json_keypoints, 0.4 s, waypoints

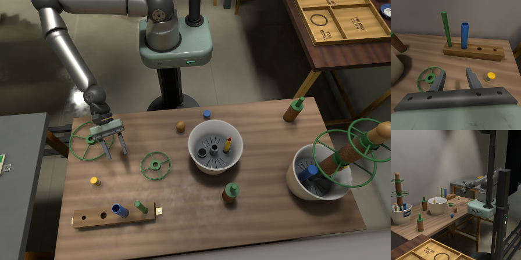R 538 -200 138, 80 23 -56, 28 -96 0, 49. Camera 891 48 980, -45 6 -89, 10 99 1
{"arm": {"points": [442.4, -228.3, 204.6, 528.3, -167.2, 137.7, 547.6, -233.6, 137.5]}}

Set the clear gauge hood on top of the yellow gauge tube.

{"arm": {"points": [477.0, -336.1, 134.3, 568.0, -283.5, 66.1, 580.6, -354.5, 66.2]}}
